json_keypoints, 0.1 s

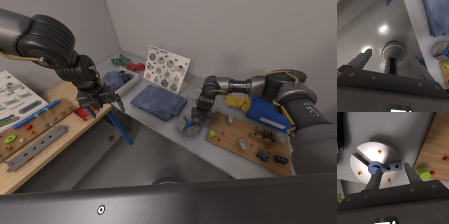R 502 -218 87, 0 0 -100, -14 -99 0, 62. L 431 239 321, 0 0 -100, 22 -98 0, 110. Base. Camera 124 -5 713, 60 -3 -80, -6 -100 0
{"right": {"points": [501.8, -217.7, 206.7, 507.1, -177.6, 86.5, 496.0, -258.6, 86.8]}, "left": {"points": [430.6, 239.6, 441.3, 444.8, 175.7, 321.6, 416.3, 302.5, 321.1]}, "base": [0.0, 0.0, 0.000]}

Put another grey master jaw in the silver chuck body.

{"right": {"points": [497.6, -224.4, 228.5, 504.0, -182.0, 108.4, 490.7, -267.7, 108.7]}, "left": {"points": [430.3, 240.3, 441.3, 444.6, 176.3, 321.6, 416.0, 303.2, 321.0]}, "base": [0.1, 0.0, 0.000]}
